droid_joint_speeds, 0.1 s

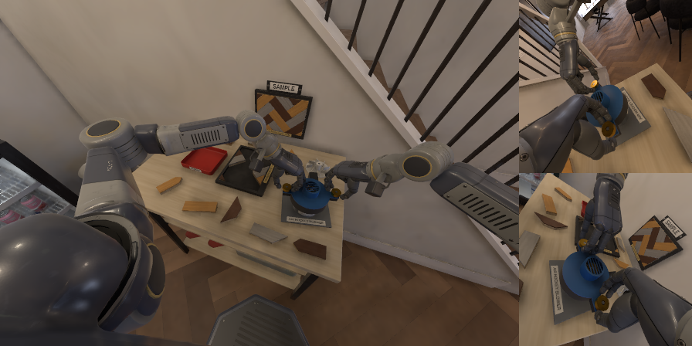R joints 45 87 -85 97 92 -58 -8, 501 -87 115, 1 0 -100, 53 85 0, 31, tips 15 24 124, 24 70 126, 6 70 125, -10 40 63, -22 40 57. L joints 43 91 -89 96 107 -58 -29, 467 66 115, 0 0 -100, -23 97 0, 31, tips 15 -24 124, 24 -69 125, 6 -70 126, -10 -42 63, -21 -40 56. Torso joints 494. Base. Head 20 47. Camera 108 28 555, 64 23 -73, 34 -94 0

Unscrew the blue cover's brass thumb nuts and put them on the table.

[-0.17, -0.19, 0.18, 0.50, -1.61, -0.65, 2.52, 0.68, 0.000, 0.000, 0.000, 0.000, 0.000, 0.000, 0.000, 0.000, 0.000, 0.000, -0.008, 0.013, 0.000, 0.000, 0.000, -0.46, -0.07, 0.14, -0.84, 0.70, -0.98, -1.82, 0.68, 0.000, 0.000, 0.000, 0.000, 0.000, 0.000, 0.000, 0.000, 0.000, 0.001, 0.001, 0.014, 0.000, -0.001, 0.010, -0.006, 0.000, 0.000, 0.00, 0.00, 0.00]
